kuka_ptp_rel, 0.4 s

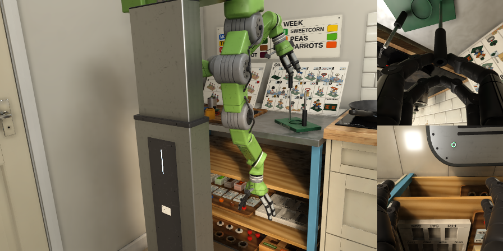R joints -8 -39 40 46 15 -55 -68, 211 -181 514, 0 0 -100, 0 100 0, 126, tips 18 -74 147, 18 74 147, -18 74 147, -18 -74 147. L joints -43 23 60 50 57 -136 -49, 499 -226 1109, 25 -36 -90, 83 56 0, 13, tips 18 14 146, 18 -15 146, -18 -6 143, -18 6 143. Torso joints 711. Base. Camera -904 -747 1247, 74 62 -25, 63 -77 -6

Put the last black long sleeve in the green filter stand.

R: PTP_REL {A1 0.00, A2 0.71, A3 0.77, A4 -2.93, A5 -0.51, A6 1.73, A7 -0.51}
L: PTP_REL {A1 0.00, A2 -5.07, A3 -5.42, A4 5.77, A5 -5.62, A6 8.20, A7 -5.98}
L: GRIP(0.4)
SET_torso({t1 5.2})
